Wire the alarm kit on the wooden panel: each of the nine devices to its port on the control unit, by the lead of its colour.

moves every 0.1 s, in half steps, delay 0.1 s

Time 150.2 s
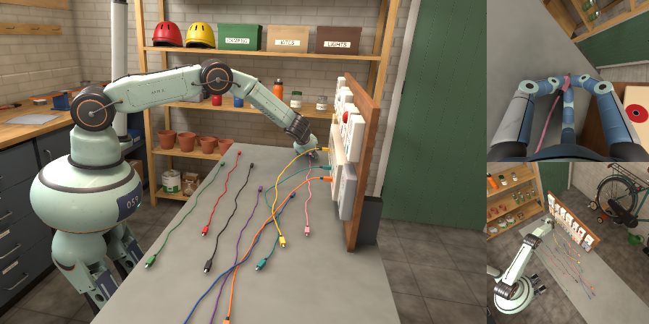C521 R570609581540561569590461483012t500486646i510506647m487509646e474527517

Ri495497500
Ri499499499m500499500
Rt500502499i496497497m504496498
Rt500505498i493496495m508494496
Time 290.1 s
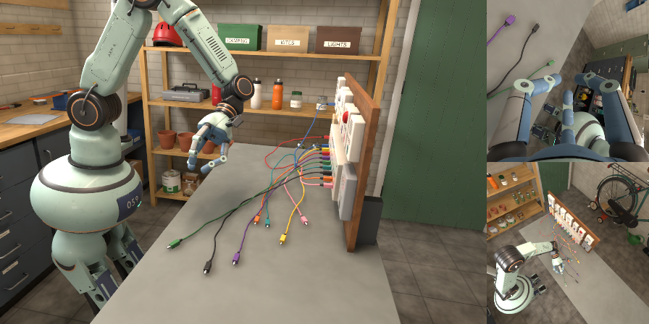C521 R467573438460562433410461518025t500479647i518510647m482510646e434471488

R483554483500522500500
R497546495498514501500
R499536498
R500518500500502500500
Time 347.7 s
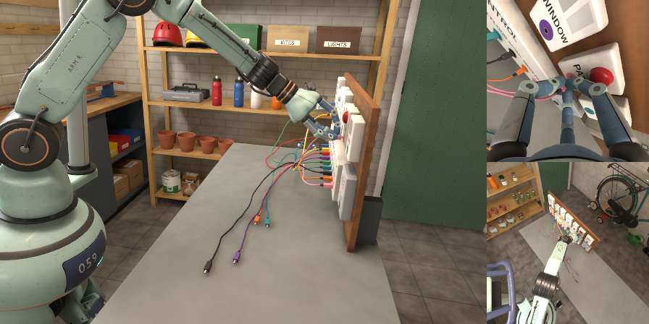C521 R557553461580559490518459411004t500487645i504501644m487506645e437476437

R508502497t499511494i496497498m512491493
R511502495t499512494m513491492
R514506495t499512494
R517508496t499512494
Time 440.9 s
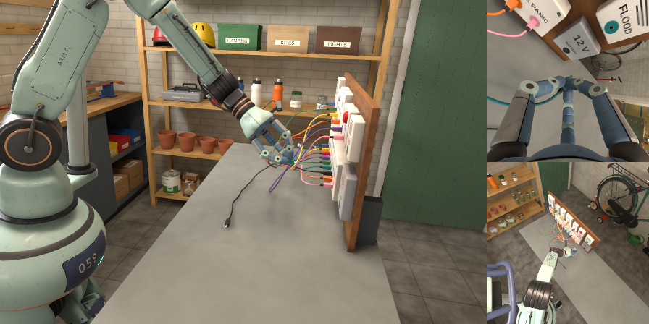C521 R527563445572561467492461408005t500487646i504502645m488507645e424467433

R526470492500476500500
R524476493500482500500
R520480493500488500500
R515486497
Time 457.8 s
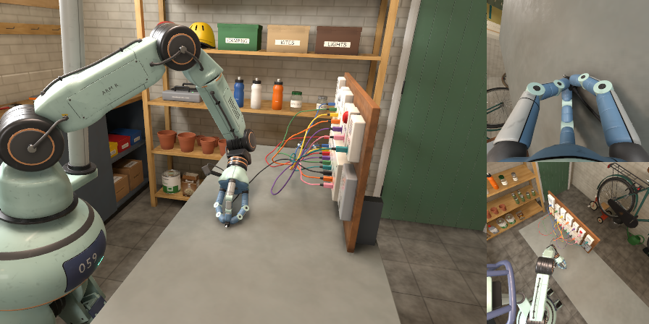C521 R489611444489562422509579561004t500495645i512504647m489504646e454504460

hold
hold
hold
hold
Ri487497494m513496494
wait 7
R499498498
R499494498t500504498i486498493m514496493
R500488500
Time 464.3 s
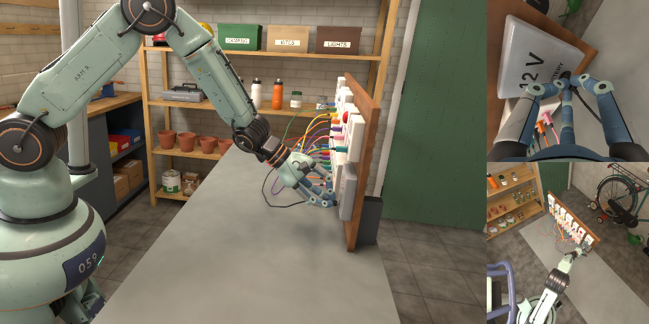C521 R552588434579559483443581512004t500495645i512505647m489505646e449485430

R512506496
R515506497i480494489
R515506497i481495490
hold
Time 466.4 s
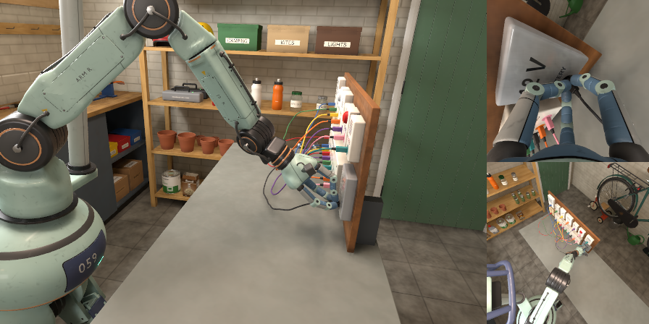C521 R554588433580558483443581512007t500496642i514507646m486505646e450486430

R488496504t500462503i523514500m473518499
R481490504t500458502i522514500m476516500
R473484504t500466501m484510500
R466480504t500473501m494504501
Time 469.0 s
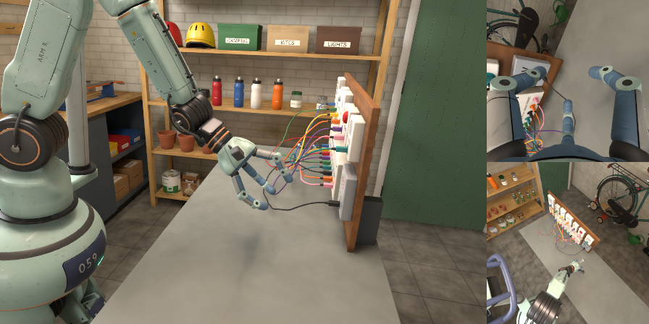C521 R515576418576562478441579518074t500454646i539522646m461522647e421465422

E625465
E603471
E570480
hold
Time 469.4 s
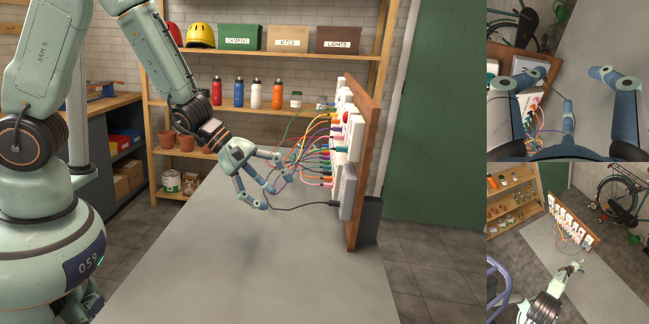C521 R515576418576562478441579518074t500454646i539522646m461522647e421465422

hold
hold
hold
hold
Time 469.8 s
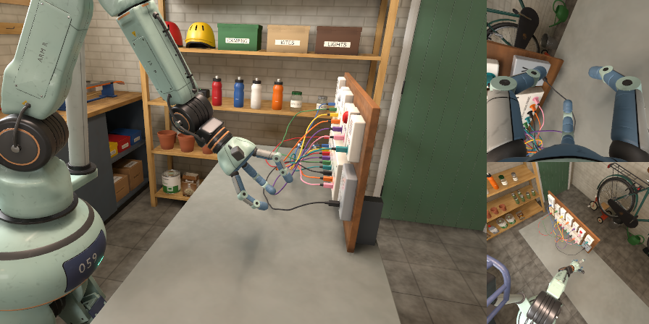C521 R515576418576562478441579518074t500454646i539522646m461522647e421465422

hold
hold
hold
hold
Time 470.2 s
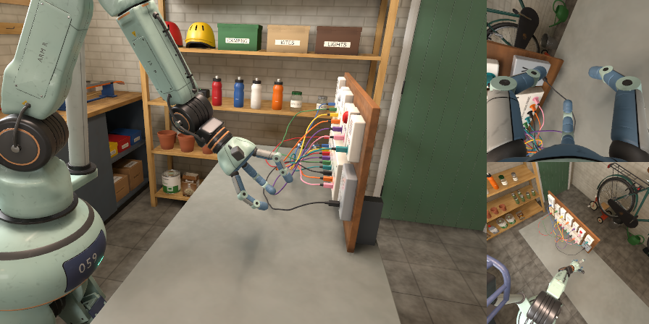C521 R515576418576562478441579518074t500454646i539522646m461522647e421465422

hold
hold
hold
hold
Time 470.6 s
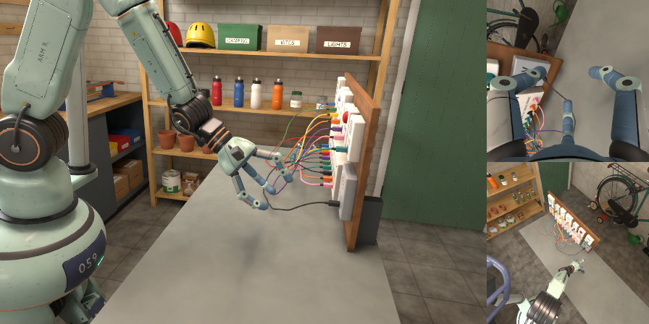C521 R515576418576562478441579518074t500454646i539522646m461522647e421465422

done
